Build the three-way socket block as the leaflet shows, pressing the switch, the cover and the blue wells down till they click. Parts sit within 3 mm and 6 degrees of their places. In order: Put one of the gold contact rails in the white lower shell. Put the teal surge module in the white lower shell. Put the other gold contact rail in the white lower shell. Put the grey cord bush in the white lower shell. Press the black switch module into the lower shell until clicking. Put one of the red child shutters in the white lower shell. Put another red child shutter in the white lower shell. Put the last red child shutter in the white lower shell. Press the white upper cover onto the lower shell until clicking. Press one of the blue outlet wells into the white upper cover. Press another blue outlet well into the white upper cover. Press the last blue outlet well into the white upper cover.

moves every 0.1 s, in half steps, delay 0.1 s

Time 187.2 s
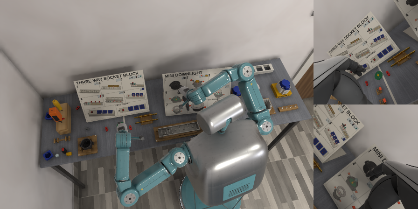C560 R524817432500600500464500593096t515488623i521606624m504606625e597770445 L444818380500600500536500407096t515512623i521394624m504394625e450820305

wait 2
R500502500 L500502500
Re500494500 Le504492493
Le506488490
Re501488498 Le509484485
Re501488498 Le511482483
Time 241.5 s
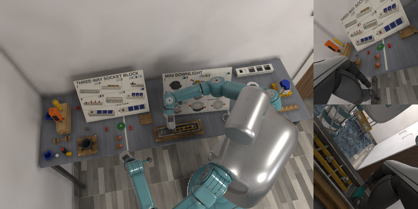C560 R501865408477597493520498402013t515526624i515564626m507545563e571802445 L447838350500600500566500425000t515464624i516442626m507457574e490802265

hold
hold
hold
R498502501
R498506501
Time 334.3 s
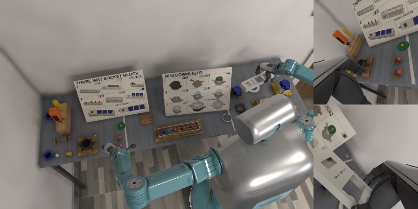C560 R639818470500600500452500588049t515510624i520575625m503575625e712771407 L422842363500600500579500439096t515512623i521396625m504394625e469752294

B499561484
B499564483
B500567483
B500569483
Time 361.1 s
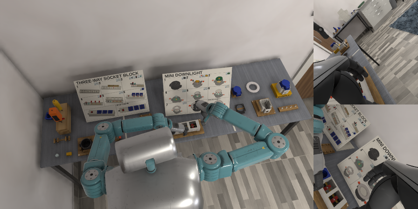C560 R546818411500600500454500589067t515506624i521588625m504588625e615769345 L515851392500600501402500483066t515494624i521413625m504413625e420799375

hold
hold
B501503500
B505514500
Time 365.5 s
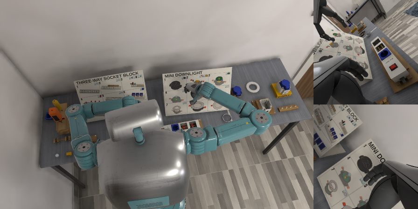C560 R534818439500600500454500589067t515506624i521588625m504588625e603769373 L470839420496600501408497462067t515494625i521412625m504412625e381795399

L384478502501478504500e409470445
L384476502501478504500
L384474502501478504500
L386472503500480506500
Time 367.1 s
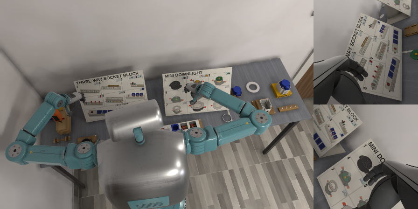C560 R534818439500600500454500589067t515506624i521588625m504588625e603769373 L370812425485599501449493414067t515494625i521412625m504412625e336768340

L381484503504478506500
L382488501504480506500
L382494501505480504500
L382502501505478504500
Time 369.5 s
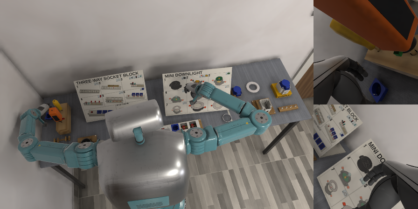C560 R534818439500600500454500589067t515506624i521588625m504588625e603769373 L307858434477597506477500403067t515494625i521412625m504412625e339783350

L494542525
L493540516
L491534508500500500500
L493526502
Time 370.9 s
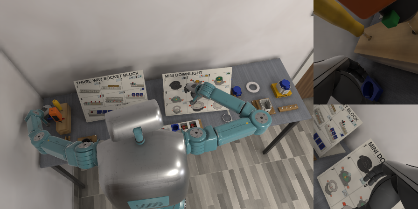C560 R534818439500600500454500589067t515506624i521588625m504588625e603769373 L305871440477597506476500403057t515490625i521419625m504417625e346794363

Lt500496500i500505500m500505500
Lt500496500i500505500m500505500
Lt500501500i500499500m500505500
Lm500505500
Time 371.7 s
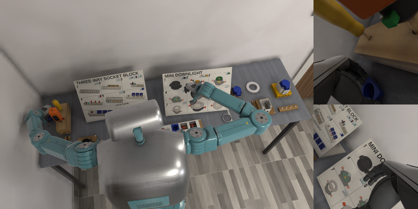C560 R534818439500600500454500589067t515506624i521588625m504588625e603769373 L305871440477597506476500403048t515487625i521424625m504425625e346794362

L500498500t501487498
L503484499t501487498i499510498m500506499
L506468496
L507454485i500508499
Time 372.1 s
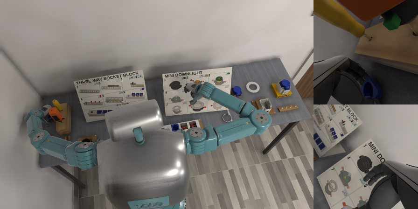C560 R534818440500600500454500589067t515506624i521588625m504588625e603769373 L305869440477597506476500403044t515485624i521426625m504425625e345793361

L508446475
L510440463500496500500
L510440455501492498500
L508442450501488498500
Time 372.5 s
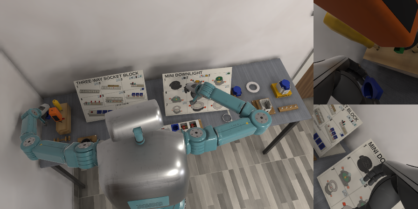C560 R534818439500600500454500589067t515506624i521588625m504588625e603769373 L306858435476597505477500403044t515485624i521426625m504426625e339784350

L509446448501484498500
L512450443500482500500
L515458440500482500500
L521476435499482497500
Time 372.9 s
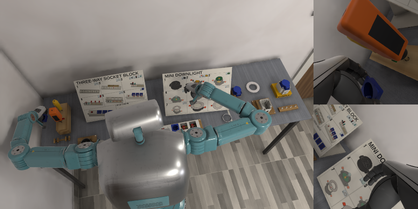C560 R534818439500600500454500589067t515506624i521588625m504588625e603769373 L308846423476597503488500401044t515485624i521426625m504426625e336772335

L528492433499482497500e507460441
L535498431501486498500
L535498431500490500500
L533500431
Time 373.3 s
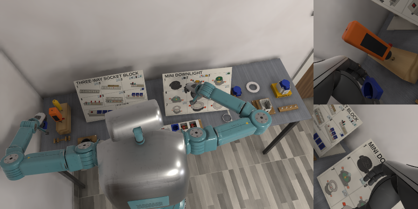C560 R534818439500600500454500589067t515506624i521588625m504588625e603769373 L313843410476597500499500400044t515485624i521426625m504426625e337762322

L531496438
L519464462499500496500t500486499m501506499
L506426487499504496500
L502396501497506495500e520460471
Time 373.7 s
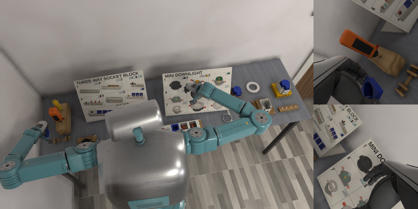C560 R534818439500600500454500589067t515506624i521588625m504588625e603769373 L319840396476597500502500400044t515485624i521426625m504426625e341754312

L505382504498506493500e521472467
L515378507500506494500e518482470
L528384511500508494500
L556410521498508493500
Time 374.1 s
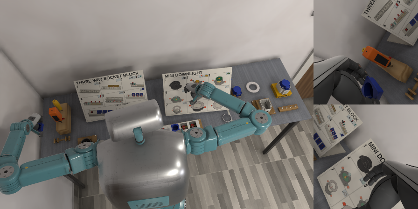C560 R534818439500600500454500589067t515506624i521588625m504588625e603769373 L321816396480598500498499400044t515485625i522427625m504426625e345747306

L585446530498506493500
L600492537498506493500
L605528539500506494500
L607544539500508494500
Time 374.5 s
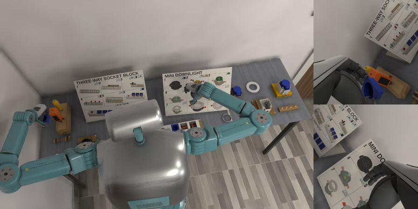C560 R534818439500600500454500589067t515506624i521588625m504588625e603769373 L335802401483599499493498400044t515485625i522427625m504426625e345745307

L607546539500508494500
L609546540500506494500
L610546538500506494500
L608546537500506494500
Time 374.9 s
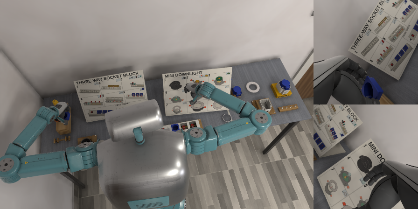C560 R534818439500600500454500589067t515506624i521588625m504588625e603769373 L361813410488599499487498401044t515485625i522427625m504426625e339752319

L607544539501508492500
L607546539501508492500
L608548537500506494500
L608550537500506494500e528602602
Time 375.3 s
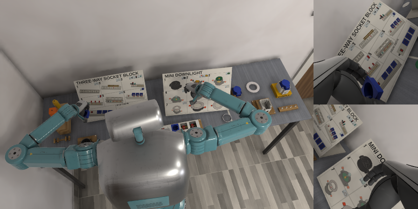C560 R534818439500600500454500589067t515506624i521588625m504588625e603769373 L385823418493600500482498402044t515485625i522427625m504426625e336773338

L608550537500508494500
L605550539502508494500
L602552535502508494500
L589546529501506496500
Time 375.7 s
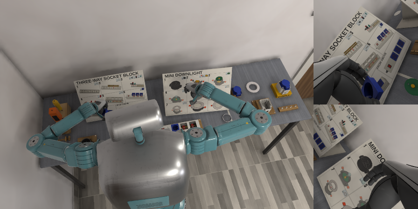C560 R534818439500600500454500589067t515506624i521588625m504588625e603769373 L408834426497600500477499403044t515485625i522427625m504426625e345794359

L572536524501504496500
L542520514
L513508504501502498500
hold
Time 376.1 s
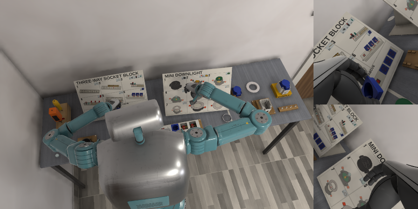C560 R534818440500600500454500589067t515506624i521588625m504588625e603769373 L424842430500600500474500403044t515485625i522427625m504426625e355805369

hold
hold
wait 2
L498500499
hold
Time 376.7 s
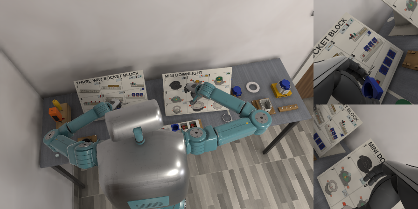C560 R534818439500600500454500589067t515506624i521588625m504588625e603769373 L424842430500600500473500404044t515485625i522427625m504426625e355805369

hold
hold
B499499500
B498493502
B496485505
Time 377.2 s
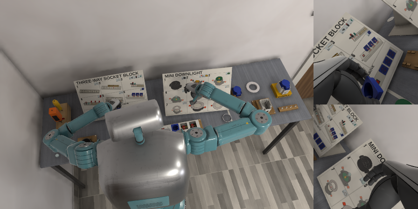C560 R534818439500600500454500589067t515506624i521588625m504588625e603769373 L424842430500600500473500404044t515485625i522427625m504426625e355805369

B494477507
B492470508
B490463510
B488456512
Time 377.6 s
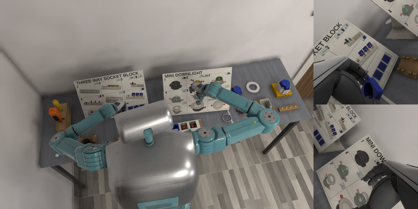C560 R543818439500600500452500588067t515506624i521588625m504588625e612769374 L433842428501600500475501403044t515485625i522427625m504426625e364805365

B487450514
B486446516
B485442517
B484439517
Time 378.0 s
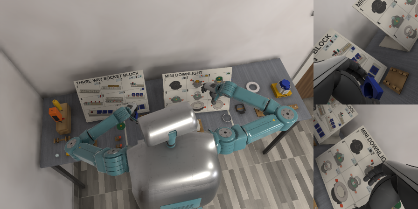C560 R562818439500600500448500586067t515506624i521588625m504588625e632769377 L452842423500600500480501402044t515485625i522427625m504426625e385805357

B483436518
B483434519
B483434519
B483434519
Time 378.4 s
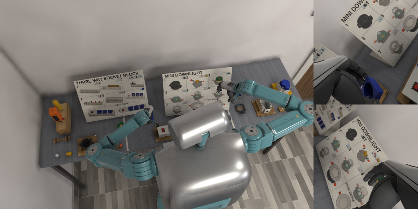C560 R582818440500600500444500583067t515506624i521588625m504588625e659769383 L474842418500600501485501401044t515485625i522427625m504426625e413805349

Lt501486498i499507499 B483435518
B484437517
B485441517
B486445516
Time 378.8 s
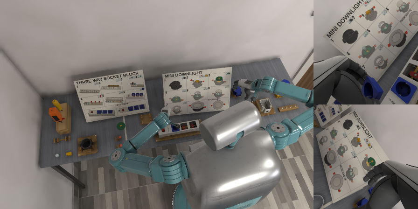C560 R606818443500600500439500580067t515506624i521588625m504588625e686769390 L499842415500600501491501400044t515485625i521427625m504426625e442805342

B487449515
B488454513
B489461511
B491468509
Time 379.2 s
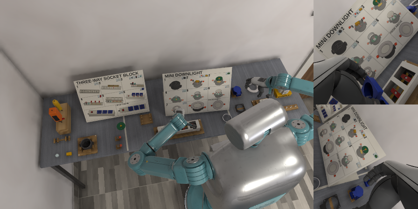C560 R626818447500600500435500576067t515506624i521588625m504588625e706769397 L521842413500600500496500400044t515485625i521426625m504426625e465805338

B493474507
B495482505
B497490503
hold
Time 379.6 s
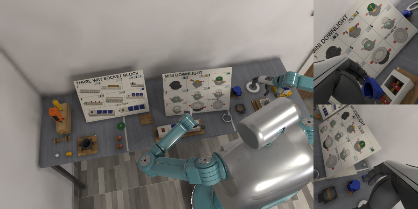C560 R635818448500600500434500575067t515506624i521588625m504588625e717769401 L530842412500600500498500400044t515485625i521426625m504426625e477805336

hold
hold
hold
hold
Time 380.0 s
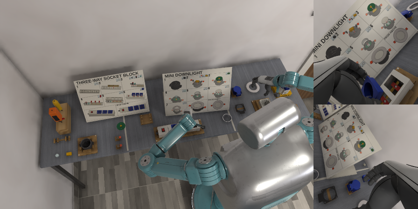C560 R634818448500600500434500575067t515506624i521588625m504588625e717769401 L529842412500600500498500400044t515485625i521426625m504426625e478805336

hold
R489514529499502502500 L499516502497496517500
R479530560498506503500 L500532504493492533500
R471542583497508505500 L500538507492492540500
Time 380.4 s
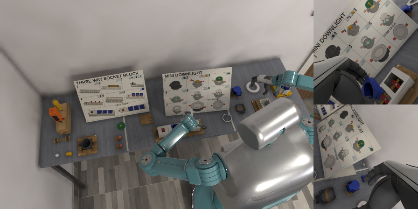C560 R633820452499600500435500576067t515506624i521588625m504588625e717770402 L529844412492600499500499400044t515485625i521426625m504426625e479806337

R469546594497510505500 L498538506493492541500
R465548596497510505500 L498538503493490541500
R464550598498510506500 L501536503495492537500
R466550599498510506500 L501522503497496524500
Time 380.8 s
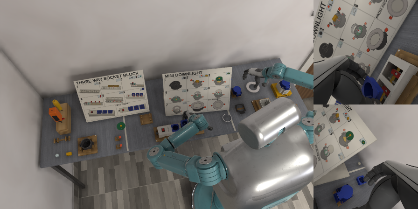C560 R626830472495600496440500580067t515506624i521588625m504588625e706778414 L528852413463593492508495400044t515485625i521426625m504426625e488812347

R467550597498510506500e431528546
R467550597498510506500 L500500500
R467554597498510503500
R467560593497510505500
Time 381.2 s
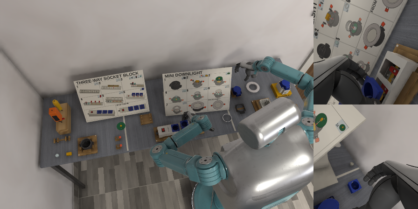C560 R620840491491599495445500584067t515506624i521588625m504588625e691785425 L527854413457590491509495401044t515485625i521426625m504426625e491813351

R469564587498510506500
R476566568500510504500
R486560545499508502500
R494536525
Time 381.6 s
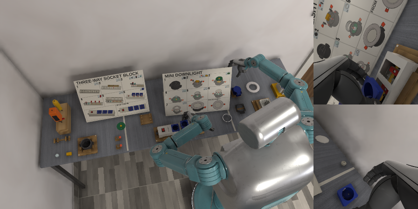C560 R613853508487599492451500587067t515506624i521588625m504588625e669792431 L527854413457590491509495401044t515485625i521426625m504426625e491813351

R497512508502502501500
hold
hold
R497508498500512500500
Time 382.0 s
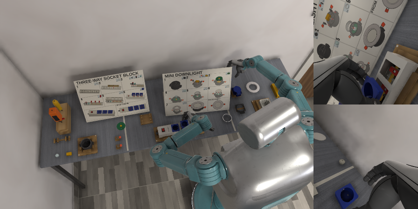C560 R613858511486599492453500588067t515506624i521588625m504588625e663794432 L528854413457590491509495401044t515485625i521426625m504426625e491813351

R490516496500524500500
R487520494500528500500
R488520493501526498500
R490520494500526500500
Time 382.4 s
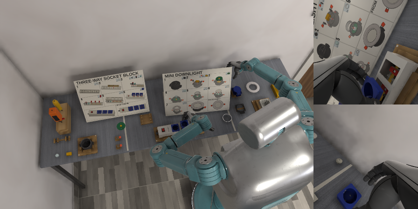C560 R611861510485599495468500595067t515506624i521588625m504588625e663795431 L527854413457590491509495401044t515485625i521426625m504426625e491813351

R490520496502528501500
R490522496500526500500e487504499
R490526496500522500500
R494526498500514500500
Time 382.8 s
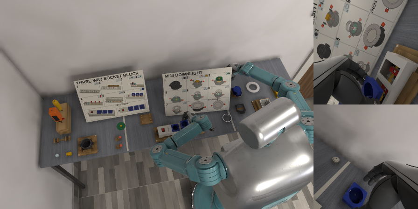C560 R609866510485599498487500599067t515506624i521588625m504588625e662797431 L527854413457590491509495401044t515485625i521426625m504426625e491813351

R497528498
R498516499
R498506499
hold
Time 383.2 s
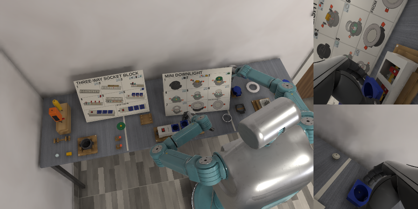C560 R608871509485599499491500600067t515506624i521588625m504588625e658799430 L527854413457590491509495401044t515485625i521426625m504426625e491813351

hold
L500504500
L499510502
L500512500
L500512500
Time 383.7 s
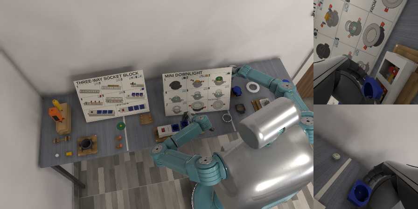C560 R608871509485599499491500600067t515506624i521588625m504588625e658799430 L527855414457590491509495401044t515485625i521426625m504426625e491814350

L500508500
hold
hold
L501502498t499486498i500507499
L499504497
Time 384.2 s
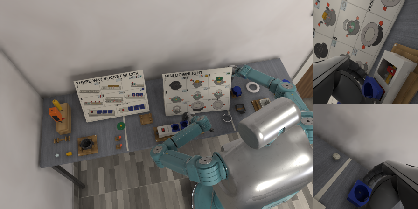C560 R608871509485599499491500600067t515506624i521588625m504588625e658799430 L527857414457590491509495401044t515485625i521426625m504426625e491814350

L498508499
L500508500
hold
L500502500
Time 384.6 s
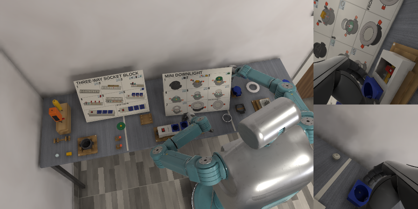C560 R608871509485599499491500600067t515506624i521588625m504588625e658799430 L527858413457590491509495401044t514485625i521427625m504425625e491815349

hold
Lt502487498m499506498
Lt502490499i500505499m500505499
Lt500497500i500502500m500502500
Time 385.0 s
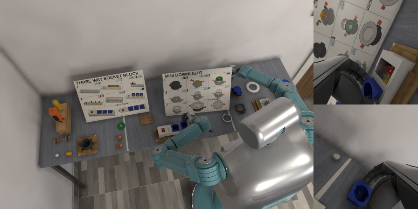C560 R608871509485599499491500600067t515506624i521588625m504588625e658799430 L527858413457590491509495401044t514485625i521426625m504425625e491815349

Lt499500500i500499500m501500500
Lt499501500i500499500m500499500
Lt500502500i500498500m500498500
Lt500502500i500498500m500498500
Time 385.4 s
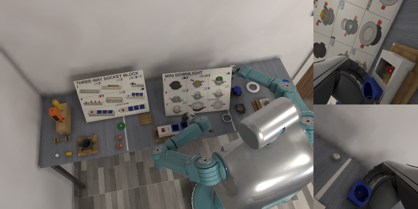C560 R608871509485599499491500600067t515506624i521588625m504588625e658799430 L527858413457590491509495401048t514487625i521424626m504424626e491815349

Lt500505500i500493500m500493500
Lt501506500i500490500m500491500
Lt501504500i500492500
hold
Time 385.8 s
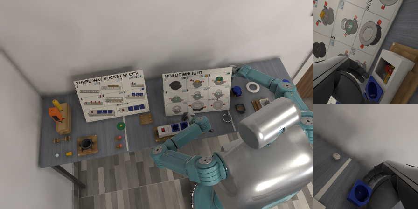C560 R608871509485599499491500600067t515506624i521588625m504588625e658799430 L527858413457590491509495401061t514492625i522416626m504416626e491815349

L500500500501500498500i500499500
L498498499503500488500
L494496498505498477500e475488472
L492496497507498471500
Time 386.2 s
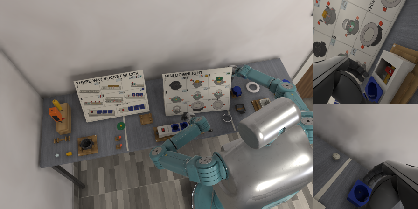C560 R608871509485599499491500600067t515506624i521588625m504588625e658799430 L527858413463592492509495400064t515493625i522414626m504414626e490815348

L492498497507500471500
L493498496507500471500
L492498497508498469500
L494498498508498469500
